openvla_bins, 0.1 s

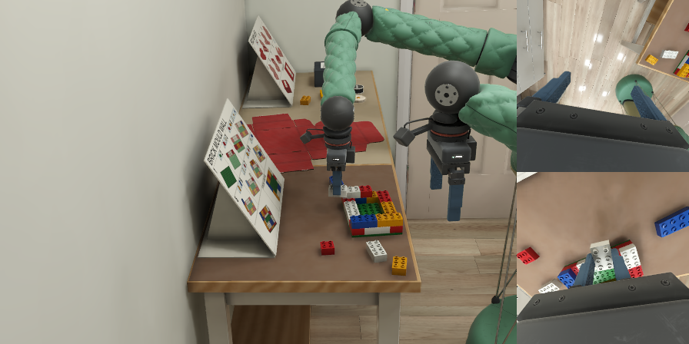R 209 40 1771, 5 90 43, 17 -44 88, 30. L 334 46 1203, 6 90 43, -1 -43 90, 110. Camera 894, -6 -90 -43

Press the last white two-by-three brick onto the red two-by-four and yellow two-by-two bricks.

146 124 134 128 121 125 49 128 128 128 128 128 128 255
